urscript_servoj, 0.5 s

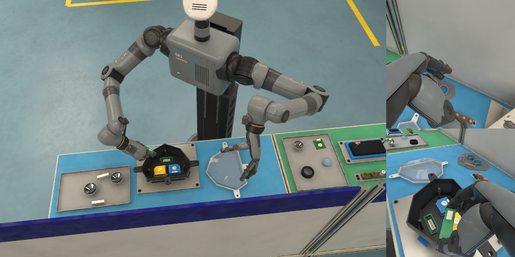R joints 35 41 -39 102 94 -82 -19, 448 -54 1000, -50 4 -86, 18 98 -6, 32, tips 16 13 124, 26 78 125, 6 45 64, -14 43 56. L joints -24 77 53 123 -102 86 -70, 452 371 1288, 56 -50 -66, -29 -87 41, 96, tips 17 13 122, 29 -106 123, 6 -107 125, -18 -107 121. Torso joints 784. Base. Camera 992 561 2322, -47 -31 -82, -53 85 -2
servoj([0.6143, 0.7128, -0.6853, 1.7798, 1.6425, -1.4328, -0.3361]) # right
rq_move(171) # right
set_thumb([0.016, 0.013, 0.124]) # right
set_index([0.026, 0.078, 0.125]) # right
set_middle([0.006, 0.045, 0.064]) # right
set_ring([-0.014, 0.043, 0.056]) # right
servoj([-0.4249, 1.3416, 0.9280, 2.1527, -1.7790, 1.4952, -1.2136]) # left
rq_move(0) # left
set_thumb([0.017, 0.013, 0.122]) # left
set_index([0.029, -0.106, 0.123]) # left
set_middle([0.006, -0.107, 0.125]) # left
set_ring([-0.018, -0.107, 0.121]) # left
set_torso([0.784])
set_base([0.000, 0.000, 0.0000])

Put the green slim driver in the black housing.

servoj([0.7993, 0.4900, -0.8663, 1.6128, 1.6939, -1.6896, -0.6554]) # right
rq_move(211) # right
set_thumb([0.022, 0.047, 0.115]) # right
set_index([0.023, 0.045, 0.115]) # right
set_ring([-0.013, 0.043, 0.056]) # right
servoj([-0.4249, 1.3411, 0.9283, 2.1525, -1.7782, 1.4952, -1.2144]) # left
